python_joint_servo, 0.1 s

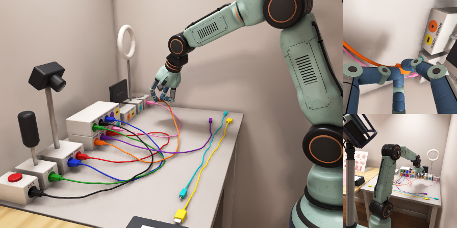R joints 18 4 99 -4 35 16, 545 -188 104, 43 -25 -87, 75 -43 50, 5, tips 0 -7 132, 12 4 146, -11 4 146. Torso joints 51. Base. Camera 149 843 446, 30 -89 -35, -95 -32 -2
arm.servo_j([0.313, 0.066, 1.722, -0.076, 0.617, 0.280])
arm.gripper.move(0.005)
arm.move_thumb(0.000, -0.007, 0.132)
arm.move_index(0.012, 0.004, 0.146)
arm.move_middle(-0.011, 0.004, 0.146)
torso.move(0.051)
base.move(0.000, 0.000, 0.000)

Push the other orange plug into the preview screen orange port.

arm.servo_j([0.340, 0.110, 1.705, 0.103, 0.579, -0.032])
arm.gripper.move(0.000)
arm.move_thumb(0.000, -0.005, 0.130)
arm.move_index(-0.007, -0.004, 0.134)
arm.move_middle(0.008, -0.004, 0.134)
